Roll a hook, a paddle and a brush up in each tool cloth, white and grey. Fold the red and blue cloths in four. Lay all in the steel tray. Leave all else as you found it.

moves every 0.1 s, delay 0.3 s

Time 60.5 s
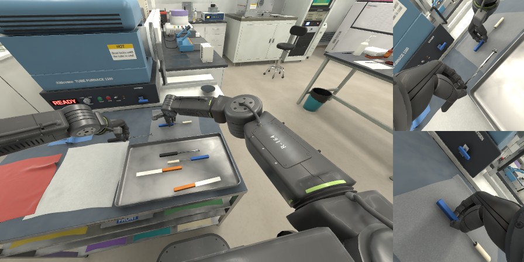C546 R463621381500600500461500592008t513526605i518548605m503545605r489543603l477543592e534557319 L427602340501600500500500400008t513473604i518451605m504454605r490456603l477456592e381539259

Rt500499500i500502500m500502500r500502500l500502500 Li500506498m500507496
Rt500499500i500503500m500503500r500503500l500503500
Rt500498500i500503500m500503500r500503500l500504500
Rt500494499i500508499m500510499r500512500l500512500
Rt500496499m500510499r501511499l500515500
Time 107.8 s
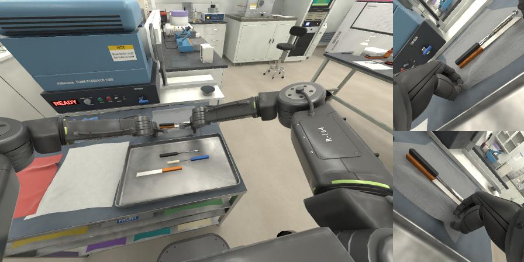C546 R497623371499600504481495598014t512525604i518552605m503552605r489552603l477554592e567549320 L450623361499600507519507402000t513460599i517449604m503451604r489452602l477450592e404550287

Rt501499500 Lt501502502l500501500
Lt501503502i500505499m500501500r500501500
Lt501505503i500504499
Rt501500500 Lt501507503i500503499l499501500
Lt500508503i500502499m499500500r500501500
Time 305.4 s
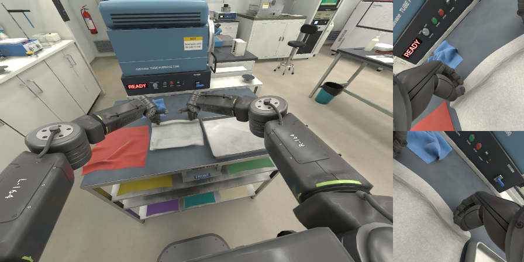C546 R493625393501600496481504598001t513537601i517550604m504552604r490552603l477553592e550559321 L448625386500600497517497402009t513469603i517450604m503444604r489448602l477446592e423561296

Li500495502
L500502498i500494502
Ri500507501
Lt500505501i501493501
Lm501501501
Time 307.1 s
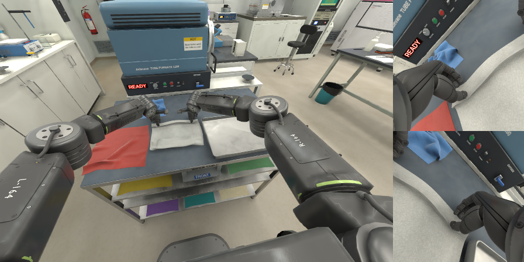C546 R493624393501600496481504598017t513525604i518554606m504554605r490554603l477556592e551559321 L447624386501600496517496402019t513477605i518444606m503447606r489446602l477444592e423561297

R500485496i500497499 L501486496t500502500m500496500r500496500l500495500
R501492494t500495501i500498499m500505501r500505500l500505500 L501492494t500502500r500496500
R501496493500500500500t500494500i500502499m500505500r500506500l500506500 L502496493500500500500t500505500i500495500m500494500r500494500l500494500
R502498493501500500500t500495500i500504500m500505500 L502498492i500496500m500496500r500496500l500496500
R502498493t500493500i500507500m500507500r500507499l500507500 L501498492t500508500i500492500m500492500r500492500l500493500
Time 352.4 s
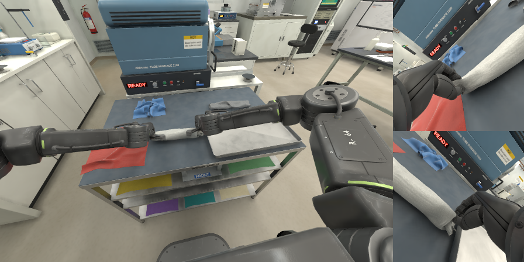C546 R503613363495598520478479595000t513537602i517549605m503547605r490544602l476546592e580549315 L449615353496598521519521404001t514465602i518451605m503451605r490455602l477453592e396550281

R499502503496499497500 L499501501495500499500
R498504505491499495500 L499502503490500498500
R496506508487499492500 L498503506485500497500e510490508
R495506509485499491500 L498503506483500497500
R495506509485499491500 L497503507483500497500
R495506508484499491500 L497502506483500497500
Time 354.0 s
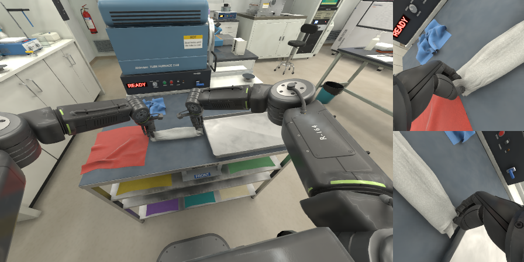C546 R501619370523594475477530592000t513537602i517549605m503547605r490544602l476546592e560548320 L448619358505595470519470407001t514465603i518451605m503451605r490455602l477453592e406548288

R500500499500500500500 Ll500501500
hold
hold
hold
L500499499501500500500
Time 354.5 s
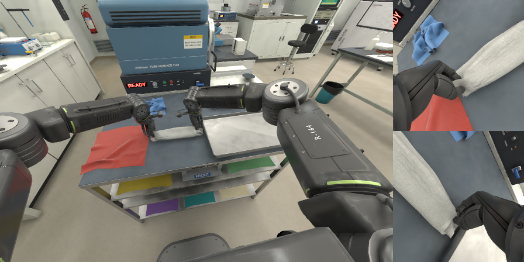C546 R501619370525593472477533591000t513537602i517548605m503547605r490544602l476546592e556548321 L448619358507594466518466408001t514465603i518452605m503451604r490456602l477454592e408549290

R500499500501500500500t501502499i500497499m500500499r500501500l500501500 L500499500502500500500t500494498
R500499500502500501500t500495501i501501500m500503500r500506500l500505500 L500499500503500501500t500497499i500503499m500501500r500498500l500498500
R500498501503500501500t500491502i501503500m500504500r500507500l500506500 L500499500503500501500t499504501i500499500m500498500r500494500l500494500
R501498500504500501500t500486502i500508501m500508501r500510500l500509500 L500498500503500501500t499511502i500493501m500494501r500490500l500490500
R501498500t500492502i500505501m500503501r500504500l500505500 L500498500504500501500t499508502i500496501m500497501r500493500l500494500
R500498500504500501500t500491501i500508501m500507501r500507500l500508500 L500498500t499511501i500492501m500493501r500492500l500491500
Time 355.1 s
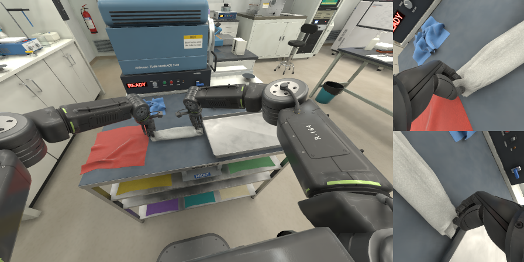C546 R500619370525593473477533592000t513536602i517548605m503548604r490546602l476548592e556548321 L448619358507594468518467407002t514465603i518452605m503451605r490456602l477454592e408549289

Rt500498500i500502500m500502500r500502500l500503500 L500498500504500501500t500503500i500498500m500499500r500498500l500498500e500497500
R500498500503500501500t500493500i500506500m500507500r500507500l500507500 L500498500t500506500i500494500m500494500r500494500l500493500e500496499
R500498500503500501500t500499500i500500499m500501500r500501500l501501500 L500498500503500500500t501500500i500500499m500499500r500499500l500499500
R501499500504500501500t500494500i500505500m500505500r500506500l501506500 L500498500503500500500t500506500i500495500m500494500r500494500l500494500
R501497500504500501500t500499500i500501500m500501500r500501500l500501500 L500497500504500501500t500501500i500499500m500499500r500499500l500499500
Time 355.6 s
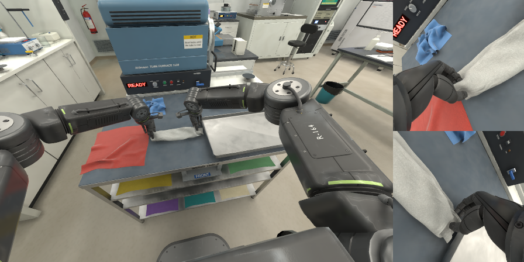C546 R500618371523595477476528593022t513522605i518557606m503557605r490557602l476558592e557547321 L448619359505596472519472406020t512477605i518444606m503444606r490444602l477442592e407549289

R501492500504500503500t500494500i500507500m500507500r500507500l500506500 L500491500505500501500t500506500i500493500m500494500r500494500l500494500
R501484500504501505500t500499500i500501500m500502500r500501500l500501500 L501485499506500501500t500501500i500499500m500499500r500499500l500499500
R501479499504501507500t500494500i500506500m500506500r500506500l500506500 L501479499506500501500t500506500i500494500m501494500r500494500l500494500
R501475499505501507500t500498500i500501500m500501500r500501500l500501500 L501476499506500501500t500502500i500499500m501499500r500499500l500499500
R501474500505501508500t500495500i500504500m500504500r500504500l500504500 L500475499506500501500t500506500i500494500m500495500r500494500l500495500
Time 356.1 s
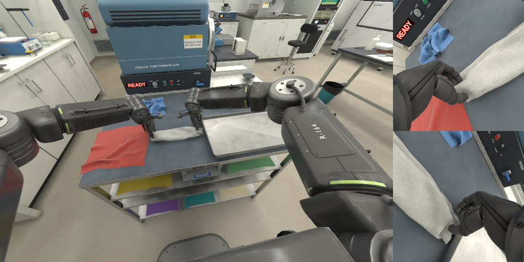C546 R500617372521596482476523594034t512516605i518563605m503563606r490564602l477565592e559546320 L447618359505597477519477405032t513482605i518438605m503438606r490438602l477436592e406547288

R501475500505501507500e513490497 L500475500506500501500
R501482499503501506500e508491498 L500482499
R501489499e504495499 L500489499503500501500
hold
L500498499
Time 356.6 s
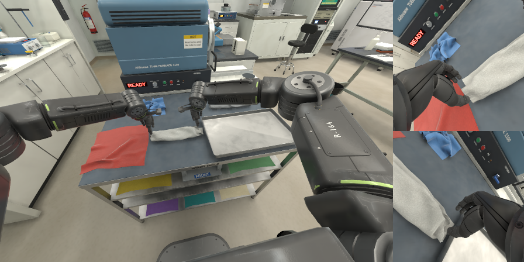C546 R500608372512598488475515596044t512511605i518567605m503568606r489568602l477570592e565543319 L447609360503599485519484403043t512488605i518432606m503433606r489432602l477430592e404543286

hold
hold
B500503500
B498511500
B496524501
B494537501
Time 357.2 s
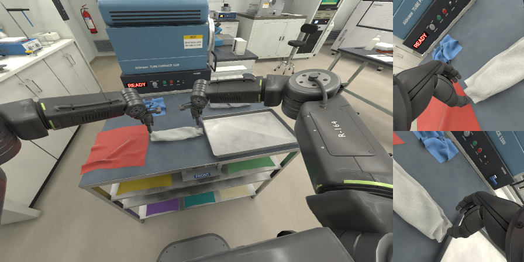C546 R500607372510599488475514596045t512511605i518568605m503568606r489568602l477570592e567541319 L447607360503599487519486403045t512489605i518432606m503432606r489431602l477430592e403542286

B493548502
B491557502
B490563502
B490566501
B490566502
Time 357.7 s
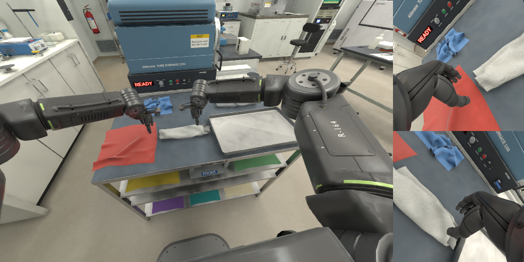C546 R500607372510599488475514596045t512511605i518568605m503568606r489568602l477570592e566541318 L447607360502599487519486403045t512489605i518432606m503432606r489431602l477430592e402542285

B490564502
B490560502
B492553502
B493543501
B495531501
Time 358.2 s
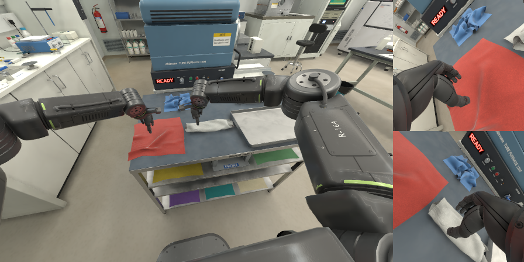C546 R500607372510599488475514596045t512511605i518568605m503568606r489568602l477570592e567541319 L447607360503599487519486403045t512489605i518432606m503432606r489431602l477430592e404542286

B497518500
hold
hold
hold
hold
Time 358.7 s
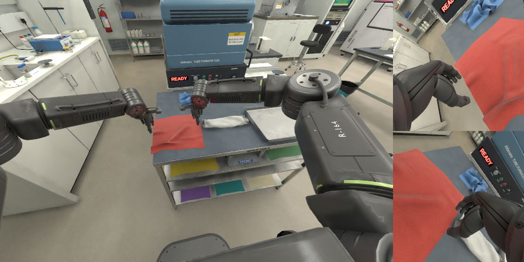C546 R501607372510599488476514596045t512511605i518568605m503568606r489568602l477570592e568541319 L448608360503599487519486403045t512489605i518432606m503432606r489431602l477430592e404542286

hold
hold
hold
hold
R502504486499497501500t500501500m500499500 L505503490499505500500i500501500r500501500
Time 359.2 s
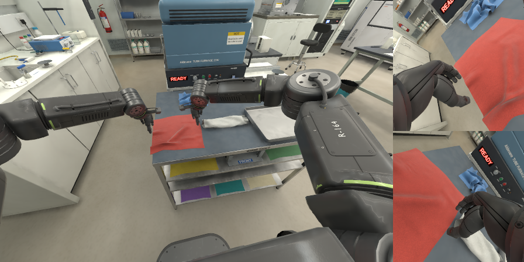C546 R500607372510599488475514596045t512511605i518568605m503568606r489568602l477570592e566541319 L447607360503599487519486403045t512489605i518432606m503432606r489431602l477430592e403542285

R503508474498493501500i500499500r500499500l500499500 L510507480498509500500t500499500m500501500l500501500
R505512463496491501500 L514511472497513500500
R506513458496489501500t500501500 L517512468497514500500r500501500
R506514457495489502500i500499500m500499500 L517513468497515500500t500499500i500501500l499501500
R505514456495489502500r500499500l500499500e521504494 L517513468496515500500m500501500r500502500
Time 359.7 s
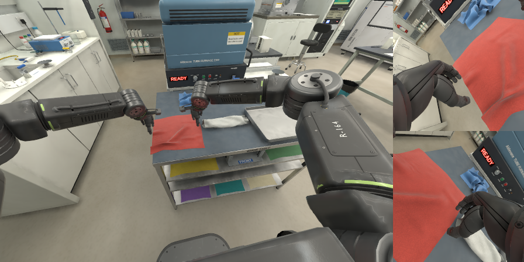C546 R501608369510599488473514595044t512511605i518568605m503568606r489568602l477570592e568541318 L448608358502599486516486402044t512489605i518432606m503432606r490432602l477430592e402542285

R505514456495489502500t501505499i500497499m500498499e519503494 L517514467496516500500t500495499i500503499m500502499
R505515458495489501500t500501500i500499500m500499500e515502495 L516514468496515500500t500499500i500501500m500501500
R505517464497492501500e513507496 L512517472
R504520472e508509498 L508519479
R503518482 L504518486499503499500
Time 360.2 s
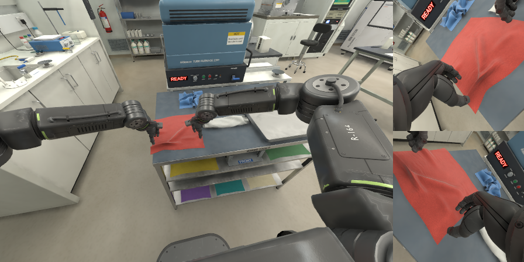C546 R502613354510598484460519590040t513513605i518566605m503566605r490567602l477568592e577543316 L454613346499598482497482402041t513487605i518434605m503434605r490434602l477432592e399544283

R502514490 L502514491
R501509495 L501510494e501501501
R501507497 L501507495500500500500e502502502
R500504498 Le501500501
L501503497
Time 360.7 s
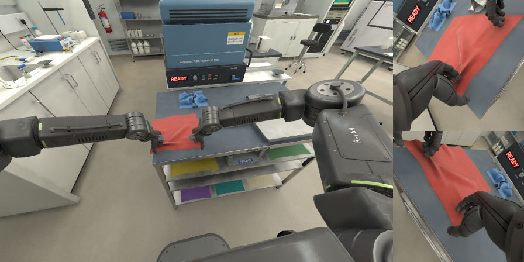C546 R504619344510598482453520586040t513513605i518565605m503566606r490567602l477568592e580545315 L457619339497598480488479403040t512487605i518434606m503434606r490434602l477432592e398546282

Rm501500500 Li500501500m501501500
hold
hold
hold
R501502494 L501503493i500502500
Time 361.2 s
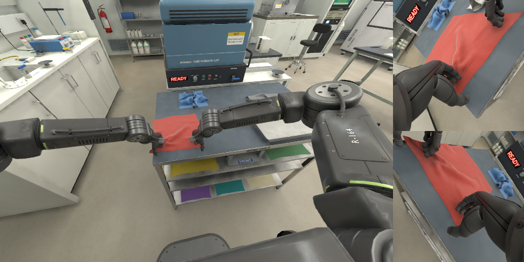C546 R504621344509598483453520586040t512513605i517565605m503566605r490567602l477568592e580546316 L458621338497598480487480403041t512487605i517434605m503434605r490434602l477432592e398547282

R502502490 L501503488
R502502486 L502503484i501502500
R502503484 L502503481i501505500
R502503483 L502503480
R503503482i502493500 L502503480i501508500
R503503482i502491500 L501503480i501509499m499502499
R503503482i502489500 L501503480
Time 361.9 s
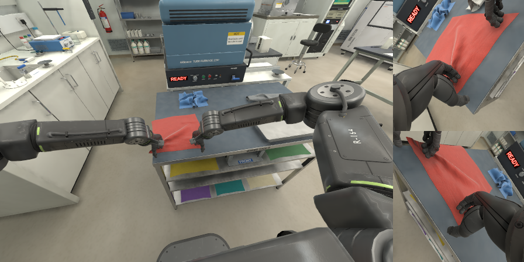C546 R504621341509598483454519586043t512513605i517571605m504566605r490567602l477568592e581546315 L458621335497598481488481403043t512487605i517430605m504434605r490434602l477432592e396547281

R502503483i501488500 L501503480
R502503482i501487500 L501502481i500498501
R503503483i500488499 L501502481i500496501m501505501e497498497
R503503483 L502502481
R503503483i500492499 L502503480m501506501
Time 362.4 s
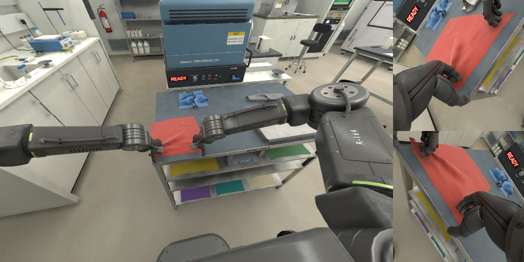C546 R505621336509598483453519586043t512513605i518570606m504566605r490567602l477568592e583547314 L459621329497598481487481403040t512487605i518439604m503432604r490434602l477432592e394547279

R503503483i500502500m500497500 L502503480
R503503483i500506501 L502503480m500507500
R503503483i500507501m500494500 L501503481
R502503486m500494500 L501503485m501508500
Rm500493500
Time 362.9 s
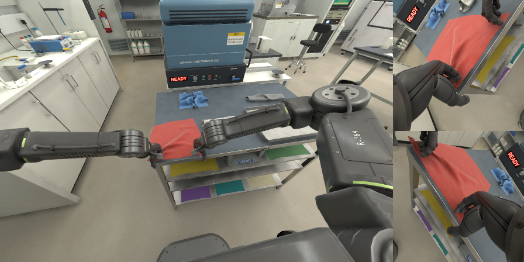C546 R506621330509598483453519586039t512513605i518558605m503570605r490567602l477568592e584547314 L459621323497598481487481403042t512487605i518434605m503431605r490434602l477432592e393547278

Rm501494500 Lm501507500
Rm500499500 Li500501500
Ri501497500m500502501 Li500503500m499500500
Ri501496499m500503500 Lm499496500
Ri501495500 Li500504500m500495500
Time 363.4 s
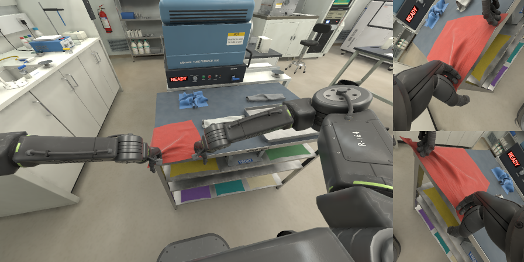C546 R506621327509598483453519586040t512513605i517568606m503563605r490567602l477568592e585548314 L459621318497598481487481403040t512487605i517432605m504438605r490434602l477432592e392547277

Ri501494500 Li501505500m500496500
hold
Ri501494500 Li501506500
Ri502493500
Li501507500
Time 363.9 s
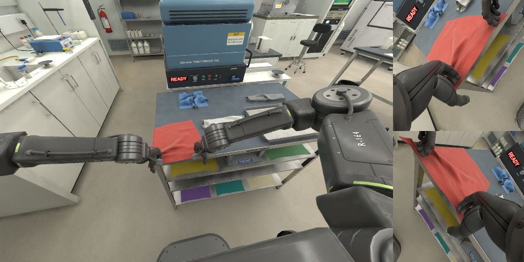C546 R506621327509598483454519586042t512513605i517568605m503565605r490567602l477568592e585548314 L460621318497598481487480403041t512487605i517432605m503435605r490434602l477432592e392547276

R500500498i501493500 L500500498
R500495500 L500495500i500508500
R499491504 L500492503i500508499
R498491509i500502500e496491501 L500492507i500500499
R497495512i500504500 L500495510i500496500
R497498514 L500499512i500495501
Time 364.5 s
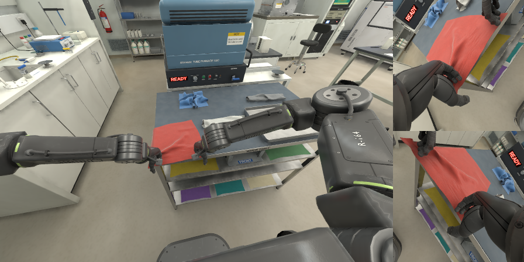C546 R506621326510598482453520586038t512513605i518561605m503566605r490567602l477568592e585548314 L460621318497598480487480403038t512487605i518438605m503434605r490434602l477432592e392547276

R497501513i499503500 L500501511
R498504509 L500504507
R499506504 L500505503
R500507501 L500507501
R500507498 L500506498
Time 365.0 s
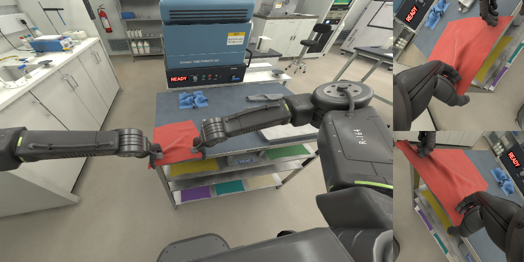C546 R505620331510598482453521586040t512513605i518565605m503566605r490567602l477568592e583546314 L460620322497598479487479403040t512487605i518434606m503434605r490434602l477432592e393546277

R501504495 L501505496
R502503492 L501503493
R503503490 L501503491
R503503489i501498500 L501503490i500501500
R503503488i502496500 L502503489e500499500
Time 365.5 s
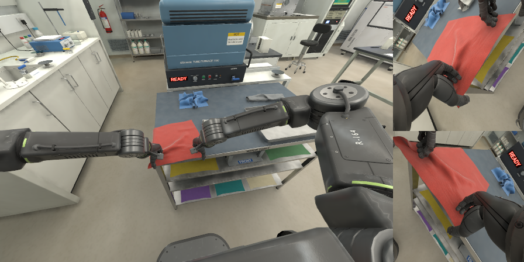C546 R505621332510598482453520586041t512513605i517567605m503566605r490567602l477568592e583547314 L460621323497598480487480403041t512487605i518434605m503434605r490434602l477432592e393547278

R503503487i502493500 L502503489i501505500
R503503486i502491500 L502503488i501507500
R503503488i502490500 L502503489i502509500
R502503490i501489500 Li502511500
Ri501488500 Li502512499
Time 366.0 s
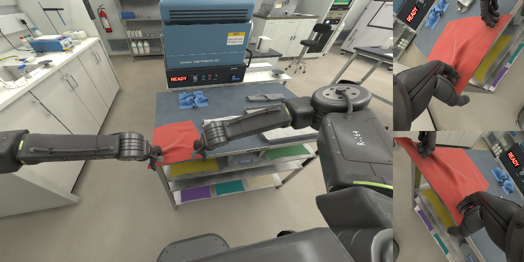C546 R506621329509598483454519586043t512513605i517572605m503566605r490567602l477568592e584547314 L460621320497598481488481403043t512487605i516428605m503434605r490434602l477432592e393547277

Ri500489500 Li501511499
Ri500490499 Li500510499
Ri500490499
hold
Li500509499
Ri499490499
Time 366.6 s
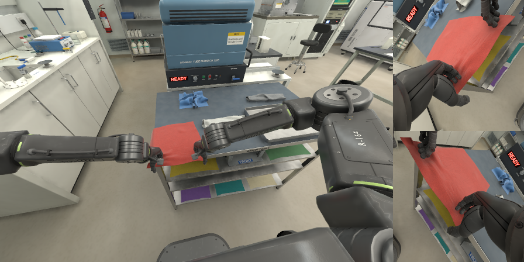C546 R506621327509598483453519586041t512513605i519566606m503566605r490567602l477568592e585547313 L460621318497598481488480403041t512487605i518433605m503434605r490434602l477432592e392547277

Li500510499
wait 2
Li499498500
Li499493501
R502502497 L500501498i500493501
R502499498500500500500i499489498 L500498498501500500500
R502497499503499502500i499490498m500501500r500501500l500501500 L499497498504500499500t500501500i500497500r500499500
